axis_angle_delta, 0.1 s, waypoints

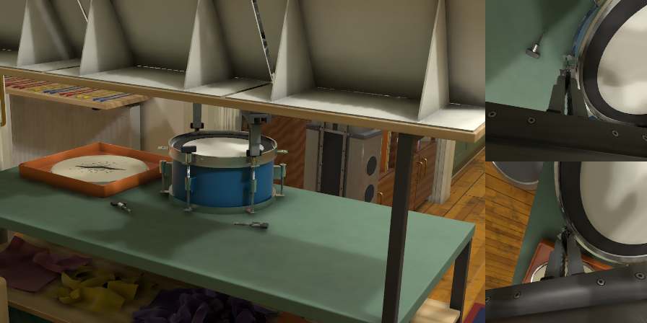R 416 -129 979, 0 0 -100, 69 72 0, 6. L 523 149 978, 0 0 -100, -64 -77 0, 6. Base. Camera 1733 1101 1386, -75 -61 -27, -64 77 3

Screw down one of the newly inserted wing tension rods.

right position: 0.0 0.1 0.0; rotation: -0.12 0.39 -0.91 0.3; gripper: 3.0
left position: -0.1 0.1 0.0; rotation: 0.12 0.04 -0.99 0.6; gripper: 3.0
base: 0.0 0.0 0.0
